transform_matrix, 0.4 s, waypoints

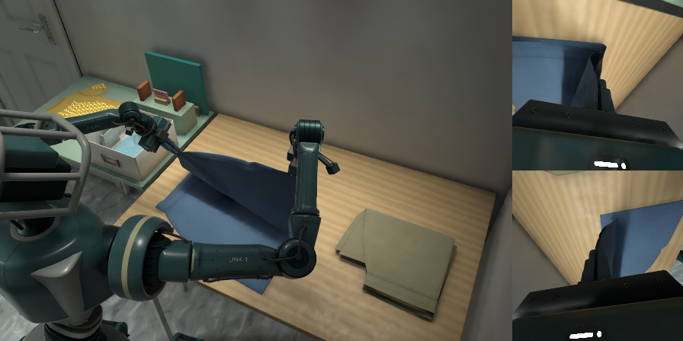R 452 -487 1047, 23 11 -97, -95 26 -20, 3. L 601 -31 953, 28 -42 -86, 88 -24 40, 3. Base. Camera -452 -637 1958, 69 21 -69, 24 -97 -6
right matrix: -0.224 -0.946 0.232 0.452 -0.960 0.256 0.114 -0.487 -0.167 -0.197 -0.966 1.047; gripper: 0.003
left matrix: 0.376 0.884 0.279 0.601 0.876 -0.241 -0.418 -0.031 -0.302 0.401 -0.865 0.953; gripper: 0.003
base: 0.000 0.000 0.000

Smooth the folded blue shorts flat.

right matrix: -0.223 -0.961 0.161 0.498 -0.964 0.242 0.112 -0.497 -0.147 -0.130 -0.981 1.089; gripper: 0.001
left matrix: 0.386 0.882 0.271 0.628 0.877 -0.260 -0.404 -0.039 -0.285 0.394 -0.874 0.977; gripper: 0.001
